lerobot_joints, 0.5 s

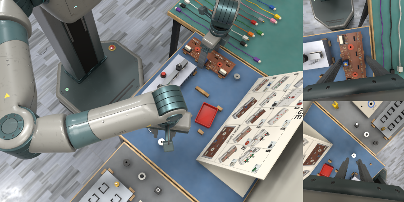R joints 93 36 -88 93 93 -94 -66, 649 -204 112, -1 0 -100, -85 -53 0, 36. L joints 80 41 -85 110 83 -91 68, 567 194 13, 0 0 -100, 0 100 0, 99. Torso joints 616. Base. Camera 767 -409 920, -25 31 -92, 76 65 0
{"right_j1.pos": 92.9, "right_j2.pos": 36.5, "right_j3.pos": -87.6, "right_j4.pos": 93.1, "right_j5.pos": 92.7, "right_j6.pos": -93.9, "right_j7.pos": -65.6, "right_grip.pos": 28, "left_j1.pos": 80.2, "left_j2.pos": 41.0, "left_j3.pos": -85.1, "left_j4.pos": 109.9, "left_j5.pos": 82.5, "left_j6.pos": -90.9, "left_j7.pos": 68.3, "left_grip.pos": 77, "t1.pos": 615.6, "forward.pos": 0.0, "left.pos": 0.0, "turn_left.pos": 0.0}

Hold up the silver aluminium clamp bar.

{"right_j1.pos": 92.9, "right_j2.pos": 36.5, "right_j3.pos": -87.6, "right_j4.pos": 93.1, "right_j5.pos": 92.7, "right_j6.pos": -93.9, "right_j7.pos": -65.6, "right_grip.pos": 28, "left_j1.pos": 82.1, "left_j2.pos": 41.2, "left_j3.pos": -84.0, "left_j4.pos": 110.5, "left_j5.pos": 84.7, "left_j6.pos": -92.7, "left_j7.pos": 68.6, "left_grip.pos": 77, "t1.pos": 615.7, "forward.pos": -0.1, "left.pos": 0.2, "turn_left.pos": 0.0}
